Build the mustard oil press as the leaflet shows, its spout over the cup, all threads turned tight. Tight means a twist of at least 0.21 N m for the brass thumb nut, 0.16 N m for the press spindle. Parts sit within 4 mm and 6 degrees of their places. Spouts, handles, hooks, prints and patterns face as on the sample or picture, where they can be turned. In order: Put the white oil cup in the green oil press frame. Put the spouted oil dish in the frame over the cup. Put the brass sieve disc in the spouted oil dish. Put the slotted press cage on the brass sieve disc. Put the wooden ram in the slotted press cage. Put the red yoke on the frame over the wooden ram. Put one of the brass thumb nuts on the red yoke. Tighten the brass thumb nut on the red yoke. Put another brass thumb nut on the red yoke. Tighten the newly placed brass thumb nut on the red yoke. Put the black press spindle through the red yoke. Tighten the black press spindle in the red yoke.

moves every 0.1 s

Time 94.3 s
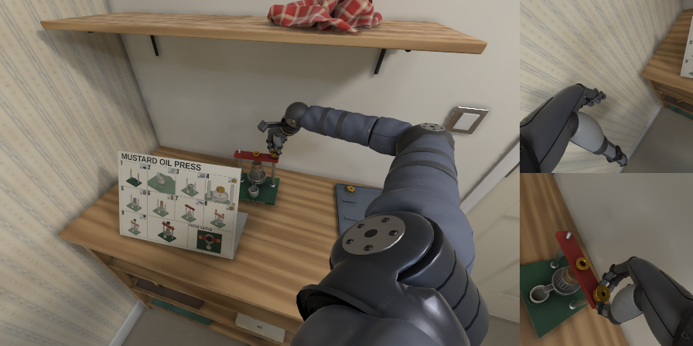C541 R515618417500600500470500596023t514528624i525566625m506564625r490543556l478542551e583561342 L365559269500600500574500432096t515512623i521394624m504394625r487393622l472396602e377553183 E453541

R499500500500547500500t504523493
R499500500500552500500e471521515
R499501501500555500500
R499501501500556500500t504522493i498489497m500491497
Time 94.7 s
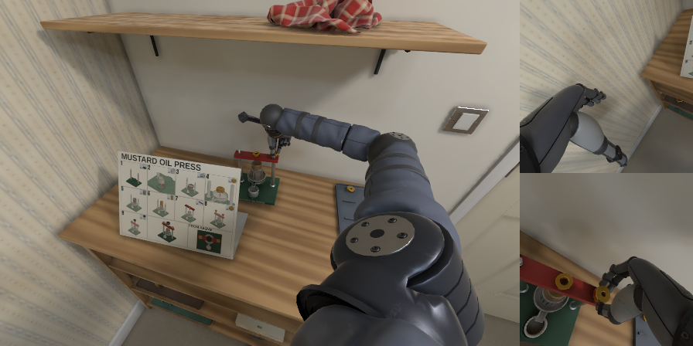C540 R514618417499600500544500590023t514527624i524565625m506564625r490543556l478542551e573569347 L365559269500600500574500432096t515512623i521394624m504394625r487393622l472396602e377553183 E453541

R499500500500556500500t505522493
R499501501500555499500t505521493i498491497m500492497
R499501501499549499500t505520494m500492497
R498501500499541500500i498491498e459495510
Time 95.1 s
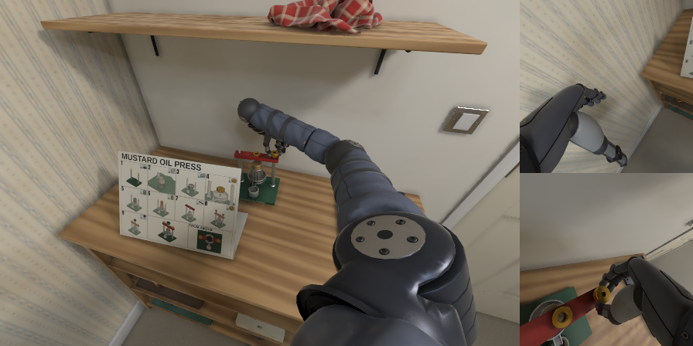C541 R514618417500600500590500543023t514527624i524566625m506564625r490543556l478542551e552577353 L365560269500600500574500432096t515512623i521394624m504394625r487393622l472396602e377553183 E453541

R498501501499536500500t505522494e467476511
R500500501500528500500t505522493i498489497m500491496e476473510
R500500502500515500500
Rt504520494
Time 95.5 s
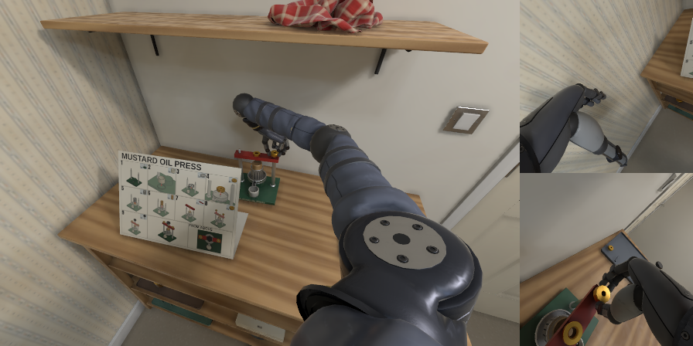C541 R514617417501600500600499505023t514528624i524567625m506565625r490543556l478542551e542569356 L365559269500600500574500432096t515512623i521394624m504394625r487393622l472396602e377553183 E453541

hold
hold
R501500501500500500500
hold
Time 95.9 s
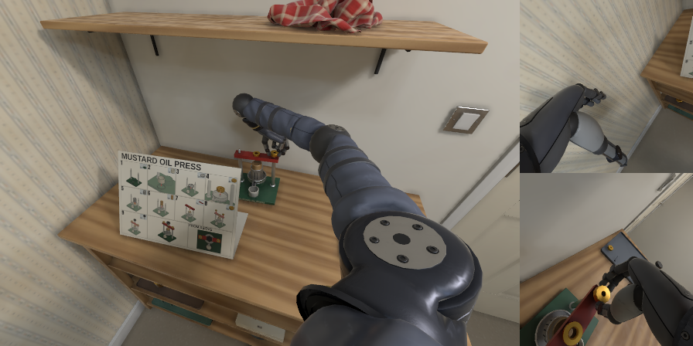C541 R514617417501600501600499505023t514527624i524566625m506564625r490543556l478542551e541569356 L365559269500600500574500432096t515512623i521394624m504394625r487393622l472396602e377553183 E453541

hold
hold
R500500501499499501500t504513497i499493498m500494498
R500501502499497501500t501503500i500498500m500499500
R500501502499493501500t500499500i500501500m500501500
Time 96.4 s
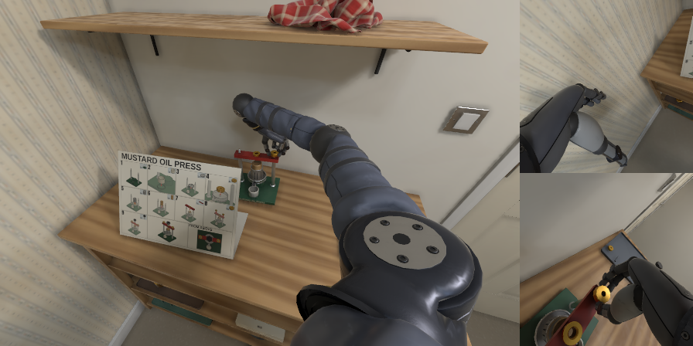C541 R514617417501600500600499506025t515526624i524567625m506565625r490543556l478542551e542569356 L365559269500600500574500432096t515512623i521394624m504394625r487393622l472396602e377553183 E453541

R500501501500487501500t500498500i500503500m500502500
R500501502500472501500t500497500i500504500m500504500
R501501502499456501500t500495500i500505500m500506500r500499501l500500501
R501500500499448500500i500503500m500506500r500497503l501498503
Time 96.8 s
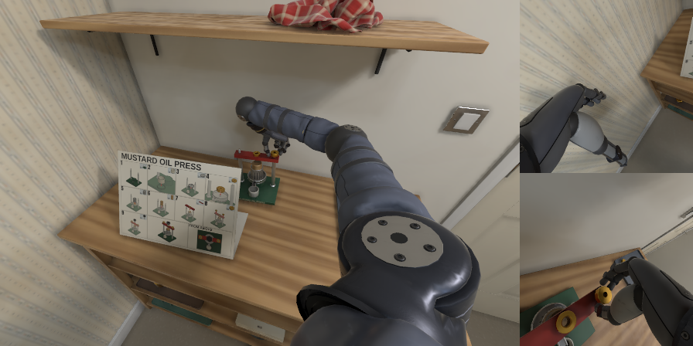C541 R514618417500600500590500544033t514523624i524571625m506569625r490543556l478542551e553568354 L365559269500600500574500432096t515512623i521394624m504394625r487393622l472396602e377553183 E453541

R501499499500447500500t501498500m501504500r500498506l501498505
R500499499500448501500m501501500r500499506l500499504
R500500500500448501500r500500503l500499502
R500500500500448501500r500500502l500500502
